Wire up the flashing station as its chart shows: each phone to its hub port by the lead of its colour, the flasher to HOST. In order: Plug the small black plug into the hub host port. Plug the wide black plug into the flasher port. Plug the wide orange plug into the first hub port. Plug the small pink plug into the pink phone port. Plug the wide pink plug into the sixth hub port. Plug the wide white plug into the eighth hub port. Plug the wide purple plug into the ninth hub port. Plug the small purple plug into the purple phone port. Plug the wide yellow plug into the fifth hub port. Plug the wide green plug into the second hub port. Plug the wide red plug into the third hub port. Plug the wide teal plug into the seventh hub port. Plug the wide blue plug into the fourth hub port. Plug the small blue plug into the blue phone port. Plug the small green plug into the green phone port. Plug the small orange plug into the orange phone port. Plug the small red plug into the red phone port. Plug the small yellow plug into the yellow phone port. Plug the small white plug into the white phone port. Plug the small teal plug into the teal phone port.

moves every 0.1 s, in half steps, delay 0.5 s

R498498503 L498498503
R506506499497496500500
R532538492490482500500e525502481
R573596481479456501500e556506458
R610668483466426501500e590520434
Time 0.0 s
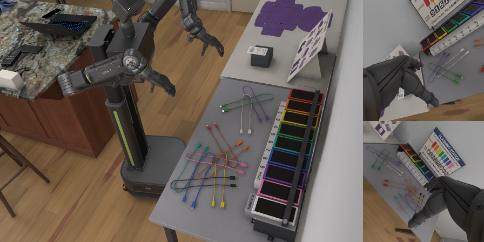C545 R451742540500600500598500481081t513490603i518589604m503590605r489590602l476588586e357721541 L509760622500600500402500519081t513510603i518411604m503410605r489410602l476412586e475699701

R624732498458400498500e611540420
R608768531459386491500e616564421
R570760563467388484500e600576434
R533710577476406481500e571574452
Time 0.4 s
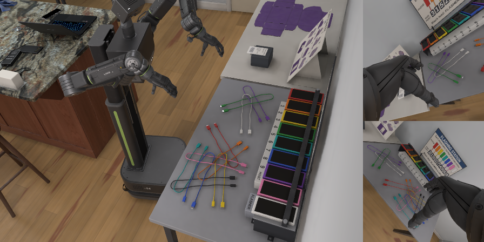C545 R456748538499600495600500490081t513490603i518589604m503590605r489590602l476588586e361721539 L509759623500600500402500519081t513510603i518411604m503410605r489410602l476412586e475699701

R508634565487438484500e545552472
R498566542
hold
R498508506500496497500
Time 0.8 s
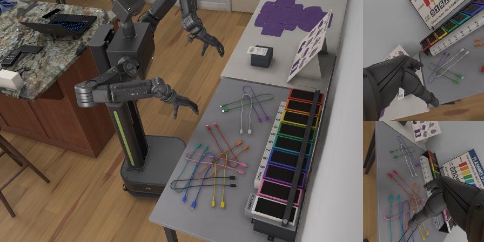C545 R475788539510597476588502547081t513489603i518589604m503590605r489590602l476588586e379730526 L510760622500600500402500519081t513510603i518411604m503410605r489410602l476412586e474699701

hold
R499500502
hold
Rm500497500
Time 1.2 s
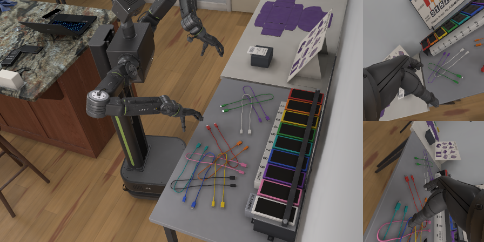C545 R477805547523594475573500569081t513489603i518589604m503590605r489590602l476588586e385736522 L509759622500600500402500519081t513510603i518411604m503410605r489410602l476412586e474699701

Ri498500500m500480498r500487501l500496502
Ri496500500m501457484r500463494l502476506
Ri496500500m502453463r502447471l505451493
Ri497500500m501470463r502459455l506450469
Rm501489476r502481461l504471462
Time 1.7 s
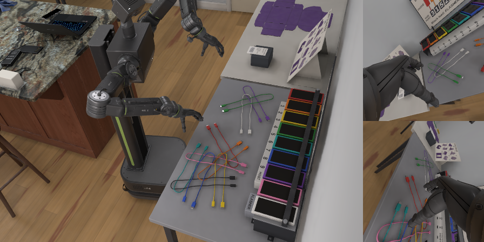C545 R477805547524594475572500569081t513490603i518589604m503589605r489590602l476588586e385736522 L509760622500600500402500519081t513510603i518411604m503410605r489410602l476412586e474699701

Rl501494472
Rm500499495l500501488
Rr500500498
L500504500501504498500
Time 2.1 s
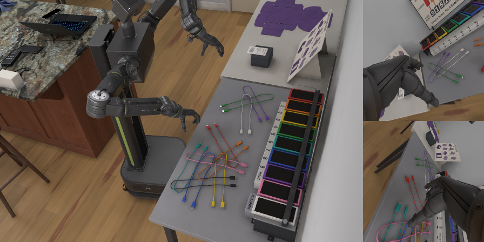C545 R477805547524594475572500569062t513490603i514589604m505539573r491536576l481540580e385736522 L509760622500600500402500519081t513510603i518411604m503410605r489410602l476412586e474699701

Rl500500499 L503520490508514496500e517518485
L505546474519530492500e536538467
L504576452530550488500e556566448
L502604430538568481500e570594433
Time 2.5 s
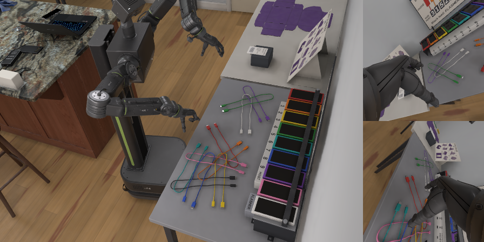C545 R477805547524594475572500569061t513489603i513589604m505537563r491534556l482533551e385736522 L509760622500600500402500519081t513510603i518411604m503410605r489410602l476412586e474699701

L491624411541582477500e576624420
L476634395539592472500e571648413
L457632387533594470500e558666413
L442620386526590470500e540672417
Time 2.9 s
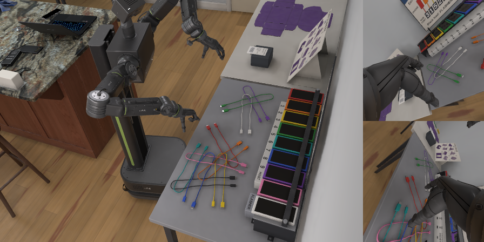C545 R477805547524594475572500569061t513489603i513589604m505537562r491534556l482533550e385736522 L510766619504600509406501533081t513510603i518411604m503410605r489410602l476412586e479704697

L434602392519580469500e521664425
L436578407511566473500e505646435
L443556427506550477500e497622452
L457534451501534483500e492588465
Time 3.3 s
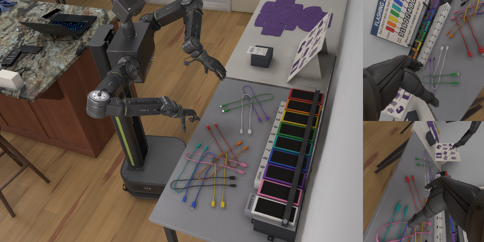C545 R477805547524594475572500569061t513489603i513589604m505537562r491534556l482533550e385736522 L509787603526593525432499574081t513510603i518411604m503410605r489410602l476412586e491726683

L475518473e494554482
hold
hold
hold
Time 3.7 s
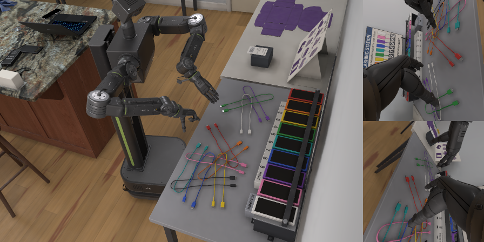C545 R477805547524594475572500569061t513489603i513589604m505537562r491534556l482533550e385736522 L500801586549585519467498594081t513510603i518411604m503410605r489410602l476412586e493750672

hold
L498498503
hold
hold
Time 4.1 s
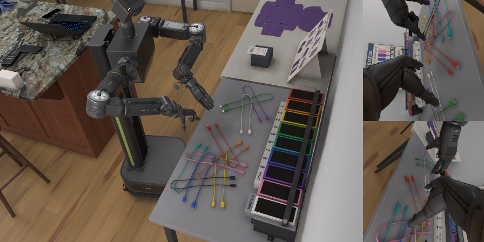C545 R477805547524594475572500569061t513489603i513589604m505537562r491534556l482533550e385736522 L497804582554583515474500597081t513510603i518411604m503410605r489410602l476412586e492757670

Li499500500m500508500r500503501
Li497500500m500529494r500520500l501510505
Li496500500m501547476r501549484l504536503
Li496500500m502542464r502551462l506553484
Lm502524467r502533455l505543462
Ll502519464
Lm500502493
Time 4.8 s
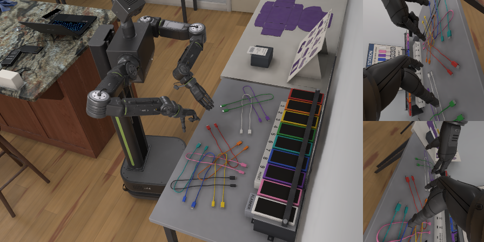C545 R477805547524594475572500569061t513489603i513589604m505537562r491534556l482533550e385736522 L497804582554583514474500597081t513510603i517411604m503421605r490416603l477414587e492757670

Lm500500495r500500496l500499493
Ll500500496 B501499499
Ll501500498 B506496494
R499498502 Ll500500499 B516491485
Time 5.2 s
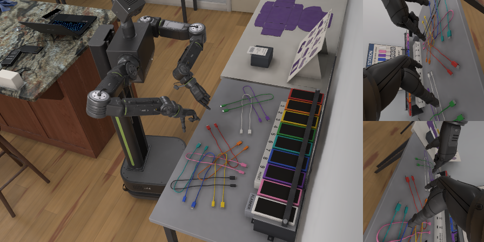C545 R477805547524594475572500569061t513489603i513589604m505537562r491534556l482533550e385736522 L497804582554583514474500597060t513511603i513412604m505463567r491467559l482468558e492757670

B526484475
B534478467
B541474460
B547470454
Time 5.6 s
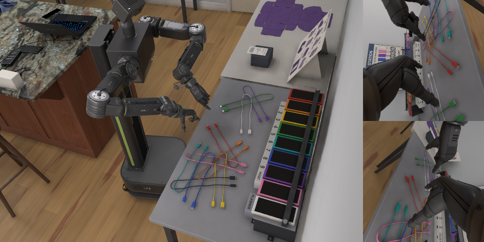C545 R477805546524594475573500569061t513489603i513589604m505537562r491534556l482533550e385736521 L497803581554583514475500597060t513511603i513412604m505463562r492467555l482467551e493757668

B551467450
B553465448
B554464447
B552465448
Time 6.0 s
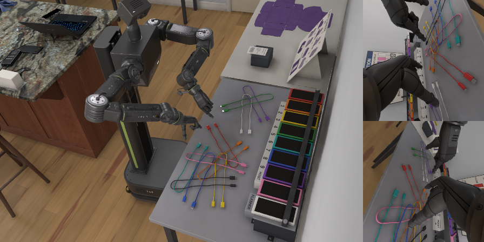C545 R479805527521594473579500562061t513489603i513589604m505537562r491534556l482533550e384736511 L502804560555583509484500599060t513511603i513412604m505463562r492467555l482467550e506757647

B549468451
B544471457
B538476463
B530481471
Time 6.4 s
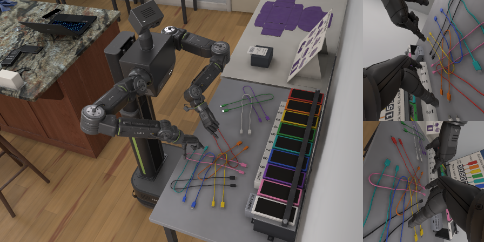C545 R478805496517594470587500549061t513489603i513589604m505537562r491534556l482533550e382736495 L506804525556583500500500600060t513511603i513412604m505463562r492467555l482467550e523757610

B521487479
B511493489
hold
hold
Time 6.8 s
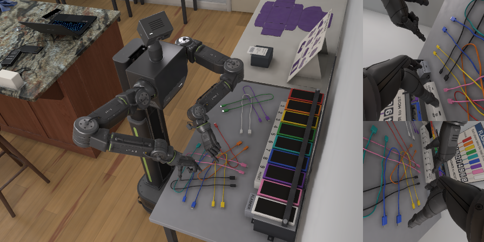C545 R472805469513594468593500537061t513489603i513589604m505537562r491534556l482533550e377735482 L504804494555583493513500599060t513511603i513412604m505463562r492467555l482467550e533757577

hold
hold
hold
hold
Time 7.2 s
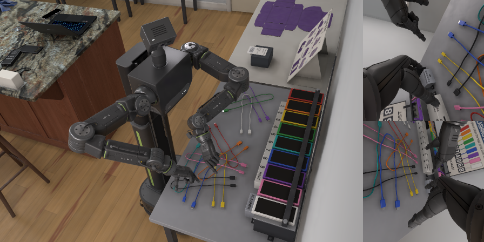C545 R470805461511594468594500533061t513489603i513589604m505537562r491534556l482533550e376735478 L503804485555583491517500599060t513511603i513412604m505463562r492467555l482467550e535757567

hold
hold
hold
hold
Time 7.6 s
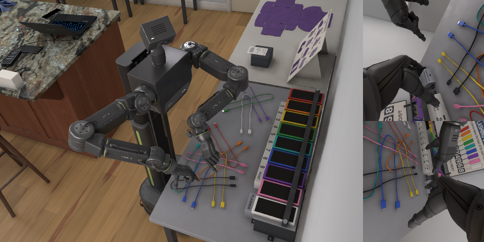C545 R470805462511594468594500533061t513489603i513589604m505537562r491534556l482533550e376736478 L503804486555583491517500599060t513511603i513412604m505463562r492467555l482467550e535757567

hold
L510514497t500495501i500506501
L521532493500498500500t500491500i500511495
L541562484500496500500t500488495i500512491e501562508
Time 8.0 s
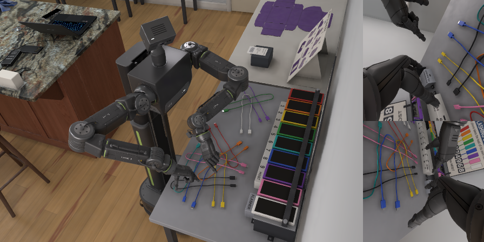C545 R470805462511594468594500533061t513489603i513589604m505537562r491534556l482533550e376736478 L503803486555583491517500599060t513511603i513412604m505463562r492467555l482467550e535757567

L557586476500494500500t500487488i500509488e498596516
L568602472498494499500t500488487i500508489e489616517
L569606473498492499500t501489491i501510494e480608515
L560590479t501489496i501511497e479588514
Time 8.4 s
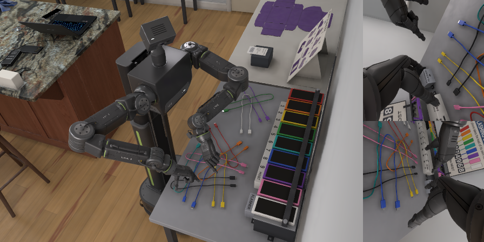C545 R470805462511594468594500533061t513489603i513589604m505537562r491534556l482533550e376736478 L504806485555583491517500599052t513506604i513419606m505463562r492467555l482467550e535758567

L544568486498496499500t501490499i501510500e479568511
L526540493t500496499i501505500e485542506
Lt500499500i501504500e490524503
Li500502500
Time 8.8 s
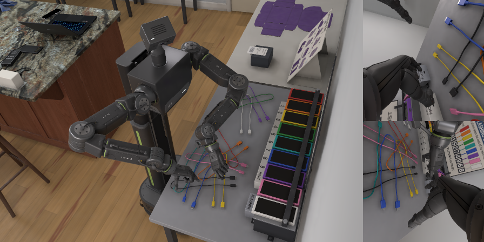C545 R470805462511594468594500533061t513489603i513589604m505537562r491534556l482533550e376736478 L514821480555583493513500599029t513490592i513433592m505463562r492467555l482467550e534774569

Lt500499500
Lt500496500
Lt500498499i500503499
Lt500492498i501508497m500500498r500499498l501500498
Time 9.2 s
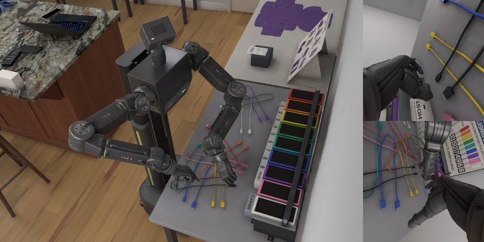C545 R470805462511594468594500533061t513489603i513589604m505537562r491534556l482533550e376736478 L520830478555583494511500599017t514482590i514442592m505463562r492467555l482467550e532783571

Lt500499500i500501500m500500501r500499500l501500500
Lt500499501i499497501m500500501r500500501
hold
L499496504
